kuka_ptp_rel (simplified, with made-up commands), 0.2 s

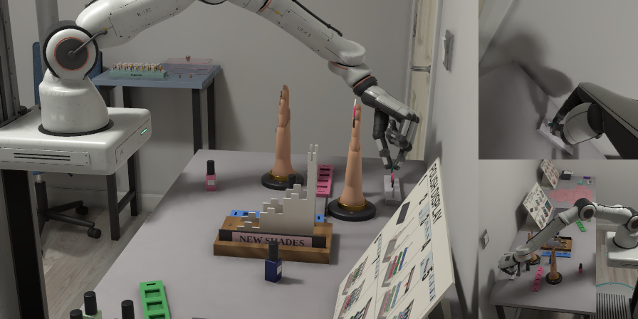R joints -28 61 64 -67 50 49, 798 248 58, -2 -33 -94, 100 -7 0, 0, tips 21 57 176, 23 76 178, 9 64 89, -14 60 80, -31 60 72. Torso joints 586. Base. Camera 693 -1384 627, -17 93 -33, 98 17 -1

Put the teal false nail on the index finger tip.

PTP_REL {A1 -0.06, A2 -1.14, A3 0.28, A4 0.53, A5 0.64, A6 -1.12}
GRIP(0.1)
